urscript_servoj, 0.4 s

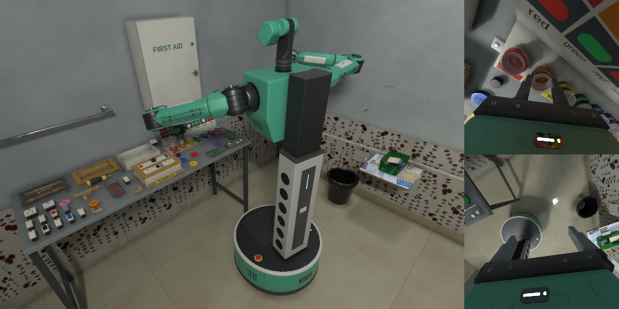R joints 105 80 -94 131 -81 97 -127, 404 -363 1075, 0 0 -100, -1 -100 0, 110. L joints 67 54 -88 89 -103 73 -105, 600 371 799, 0 -1 -100, 64 -77 1, 40. Torso joints 656. Base. Camera -866 780 1605, 75 -40 -53, -49 -87 -3
servoj([1.8367, 1.3899, -1.6342, 2.2929, -1.4108, 1.6855, -2.2228]) # right
rq_move(0) # right
servoj([1.1712, 0.9512, -1.5336, 1.5478, -1.7967, 1.2717, -1.8245]) # left
rq_move(162) # left
set_torso([0.656])
set_base([0.000, 0.000, 0.0000])

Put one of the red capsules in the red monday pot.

servoj([1.1746, 0.9554, -1.5321, 1.5544, -1.7953, 1.2764, -1.8230]) # left
rq_move(137) # left
set_base([0.000, 0.000, -0.0001])
